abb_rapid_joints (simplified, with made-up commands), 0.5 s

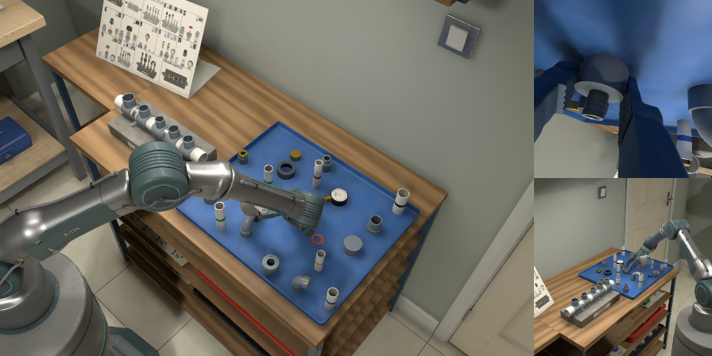R joints 40 59 70 48 61 -118, 660 -319 26, 42 49 -76, -76 65 0, 46. Torso joints 96. Base. Camera -78 -778 1209, 51 37 -78, 59 -81 1
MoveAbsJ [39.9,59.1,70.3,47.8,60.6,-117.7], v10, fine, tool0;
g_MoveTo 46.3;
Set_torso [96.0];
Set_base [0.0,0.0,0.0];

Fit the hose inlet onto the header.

MoveAbsJ [39.9,57.2,70.6,47.1,61.7,-116.2], v20, fine, tool0;
g_MoveTo 36.5;
